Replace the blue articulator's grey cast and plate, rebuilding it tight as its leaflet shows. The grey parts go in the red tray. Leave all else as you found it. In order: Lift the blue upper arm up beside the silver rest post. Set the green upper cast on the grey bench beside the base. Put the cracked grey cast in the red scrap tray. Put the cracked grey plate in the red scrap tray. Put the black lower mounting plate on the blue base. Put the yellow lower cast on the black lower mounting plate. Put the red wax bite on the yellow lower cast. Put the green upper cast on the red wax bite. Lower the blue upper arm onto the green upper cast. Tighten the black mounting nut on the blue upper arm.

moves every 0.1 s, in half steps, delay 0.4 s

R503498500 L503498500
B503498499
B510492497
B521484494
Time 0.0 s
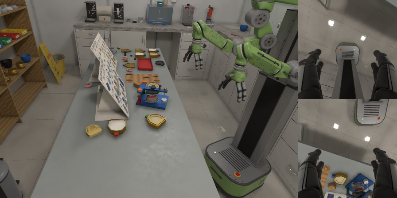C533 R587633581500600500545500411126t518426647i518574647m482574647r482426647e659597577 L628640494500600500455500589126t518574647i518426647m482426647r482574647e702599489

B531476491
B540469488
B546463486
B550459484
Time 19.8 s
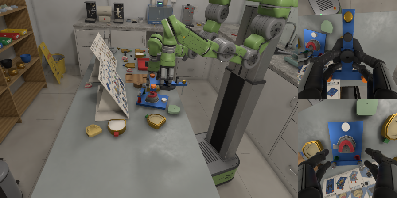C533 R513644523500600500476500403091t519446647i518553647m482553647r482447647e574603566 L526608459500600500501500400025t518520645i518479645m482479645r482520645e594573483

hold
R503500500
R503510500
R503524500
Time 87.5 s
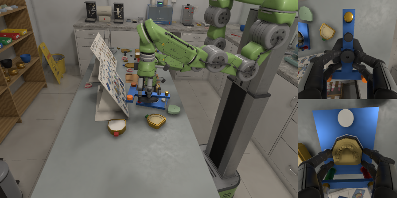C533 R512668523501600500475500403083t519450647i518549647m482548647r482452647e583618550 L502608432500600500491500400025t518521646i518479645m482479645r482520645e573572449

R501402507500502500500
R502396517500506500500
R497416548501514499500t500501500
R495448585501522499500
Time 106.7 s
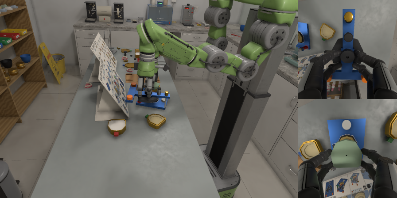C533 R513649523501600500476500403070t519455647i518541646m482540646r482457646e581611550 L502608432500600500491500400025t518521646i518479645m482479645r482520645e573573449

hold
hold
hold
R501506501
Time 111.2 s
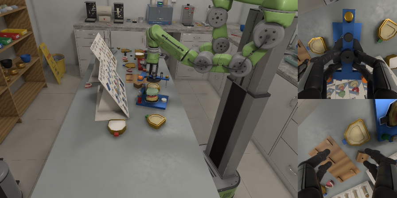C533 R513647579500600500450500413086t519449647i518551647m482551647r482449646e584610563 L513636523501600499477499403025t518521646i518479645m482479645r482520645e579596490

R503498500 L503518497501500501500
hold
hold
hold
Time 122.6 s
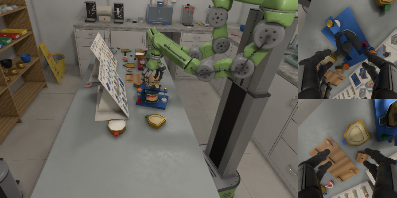C533 R513647579500600500450500413086t519449647i518551647m482551647r482449646e584610563 L513634522493599508426500433081t518548647i518452646m482452647r482548647e582600486

L498480392495470494500
L498484392495470494500
L499486399495472494500
L498486408495474494500
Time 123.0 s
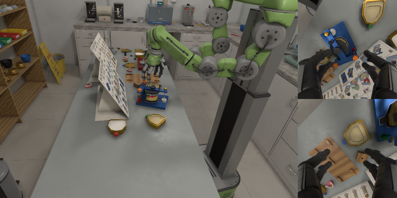C533 R513647578500600500450500413086t519449647i518551647m482551647r482449646e584610563 L512626502496600505440502420081t518548647i518452646m482452647r482548647e583595478

L498488426496480496500
L502492448496486498500
L503494470497492500500
hold
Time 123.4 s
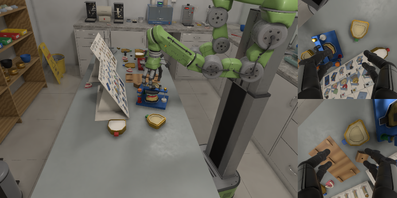C533 R513647578500600500450500413086t519449647i518551647m482551647r482449646e584610563 L511623482499600502457501410081t518548647i518452646m482452647r482548647e583590470

Le509456498
Le508458500
hold
hold
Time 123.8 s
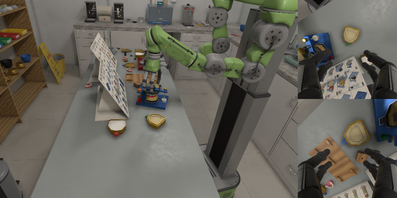C533 R513647578500600500450500413086t519449647i518551647m482551647r482449646e584610563 L511622474500600501463500407081t518548647i518452646m482452647r482548647e583588468

hold
hold
hold
hold
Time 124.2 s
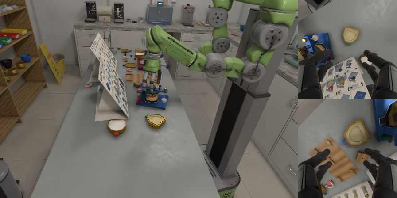C533 R513647578500600500450500413086t519449647i518551647m482551647r482449646e584610563 L511622475500600500463500407081t518548647i518452646m482452647r482548647e583588468

hold
hold
hold
hold
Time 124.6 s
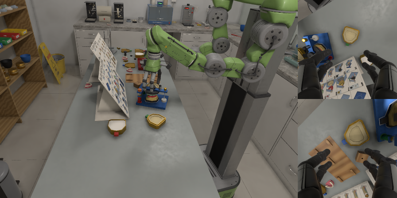C533 R513647578500600500450500413086t519449647i518551647m482551647r482449646e584610563 L511622475500600500463500407081t518548647i518452646m482452647r482548647e583588468

hold
hold
hold
hold
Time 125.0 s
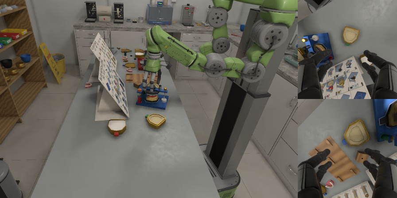C533 R513647578500600500450500413086t519449647i518551647m482551647r482449646e584610563 L511622475500600500463500407081t518548647i518452646m482452647r482548647e583588468

done
